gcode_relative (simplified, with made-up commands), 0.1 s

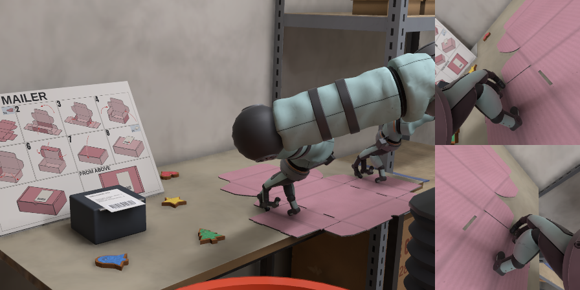R 458 -199 1, -9 2 -100, 98 -17 -9, 31, tips 13 10 91, 13 70 91, 5 37 63. L 458 167 1, -9 -2 -100, -98 -17 9, 31, tips 13 -10 91, 13 -69 91, 5 -36 62. Base. Camera -338 1104 471, 71 -66 -25, -68 -73 1

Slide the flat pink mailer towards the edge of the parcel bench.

T1 G91 G1 X2.0 Y-2.2 Z1.0 A-0.4 B0.4 C0.5 S29.6
T2 G91 G1 X1.8 Y2.2 Z1.1 A0.0 B0.7 C-0.5 S29.6
T2 M100 (index) -1.0 0.0 0.0
